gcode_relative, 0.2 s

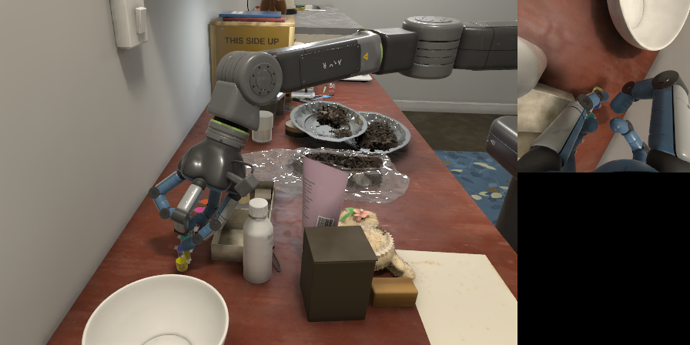R 730 338 52, 32 39 -86, 94 -24 24, 7, tips 0 0 146, 23 0 108, 0 23 108, -23 0 108. Camera 594 784 397, 7 -89 -45, -100 -8 1

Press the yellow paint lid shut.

G91 G1 X5.6 Y0.0 Z-6.1 A0.0 B0.0 C0.0 S7.4
